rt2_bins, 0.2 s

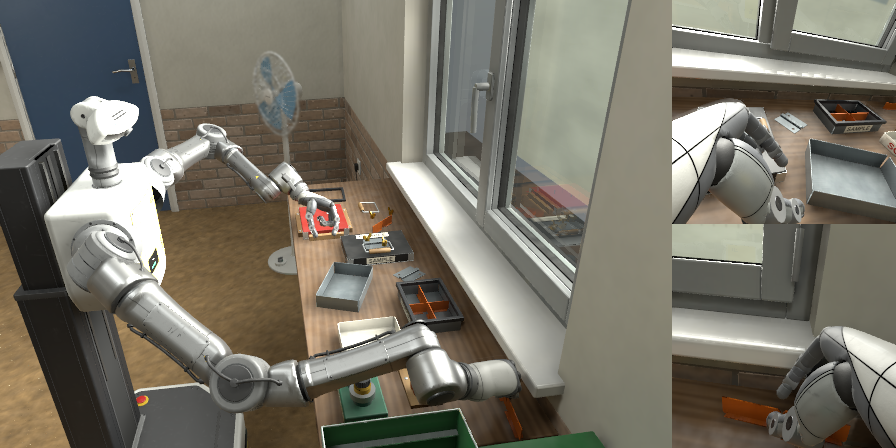R 863 -438 68, 31 50 -81, 95 -16 26, 8, tips 16 33 133, 17 67 134, 7 47 80, -11 43 71. L 579 217 111, 0 -71 -70, -100 0 0, 24, tips 14 -23 135, 16 -79 135, 7 -47 80, -11 -44 71. Base. Camera 472 -1196 837, 9 89 -44, 99 -12 -4

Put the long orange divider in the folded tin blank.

0 128 126 128 120 114 123 226 128 125 130 127 133 130 128 128 128 128 128 129 128 128 128 128 128 128 196 128 128 128 128 128 128 128 128 128 128 128 128 128 128 128
